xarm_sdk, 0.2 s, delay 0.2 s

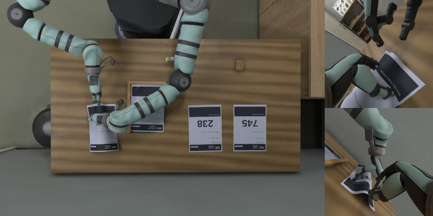R 592 -7 66, 58 22 -79, 74 27 62, 19, tips 13 17 104, 13 61 106, 6 37 62. L 664 20 12, 1 -1 -100, -35 94 -1, 66, tips 15 -2 104, 18 -86 105, 3 -77 105. Base. Camera 536 232 1313, 0 2 -100, -34 94 2
right.set_servo_cartesian([591.9, -6.6, 66.1, 141.9, -0.1, 110.4])
right.set_gripper_position(199)
right.move_thumb(12.6, 17.5, 104.4)
right.move_index(12.9, 61.2, 105.5)
right.move_middle(5.6, 36.8, 61.7)
left.set_servo_cartesian([664.3, 20.0, 11.8, -179.4, 0.2, -159.7])
left.set_gripper_position(699)
left.move_thumb(15.0, -2.5, 104.3)
left.move_index(18.4, -86.1, 105.3)
left.move_middle(3.3, -76.6, 105.1)
base.move(0.0, 0.0, 0.0)

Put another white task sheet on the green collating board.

right.set_servo_cartesian([601.4, -7.3, 52.2, 142.0, -0.1, 110.4])
right.move_thumb(12.8, 18.1, 104.5)
right.move_index(12.9, 61.0, 105.5)
right.move_middle(5.6, 36.8, 61.3)
left.set_servo_cartesian([664.6, 20.2, 8.4, -179.6, 0.1, -159.7])
left.set_gripper_position(666)
left.move_thumb(15.5, -5.5, 104.5)
left.move_index(18.6, -87.5, 104.8)
left.move_middle(4.1, -76.3, 106.0)
base.move(0.0, -0.2, 0.0)
